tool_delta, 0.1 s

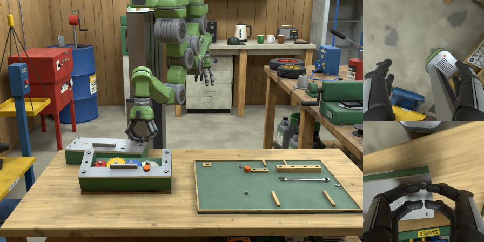R -161 565 1474, -3 99 -12, 98 0 -22, 8, tips 19 -13 130, 18 12 130, -18 9 129, -18 -9 129. L 136 520 2382, 0 100 0, 41 0 -91, 126, tips 18 74 147, 18 -74 147, -18 -74 147, -18 74 147. Base. Camera 1498, 0 31 95, 100 0 0

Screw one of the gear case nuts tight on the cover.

R503491501507500554497t500500500i500497499m500501500r500499501 L500500500500500500500 B500500500
